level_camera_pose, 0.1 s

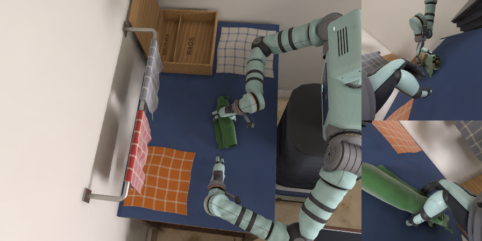R 66 1339 551, -5 100 1, -99 -5 12, 75, tips 13 -5 104, 18 83 105, 3 83 105. L 37 1317 344, 2 88 48, -3 48 -88, 30, tips 12 -18 104, 17 -60 105, 3 -61 105. Base. Camera 1364, -8 92 38, 100 9 0
R516835388495600501401495512075t500500500i500500500m500500500 L509829336502588548497548412030t500500500i500500500m500500500 B500500500

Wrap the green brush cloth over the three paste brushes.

R516832388495600501401495512075t500499500m500499500
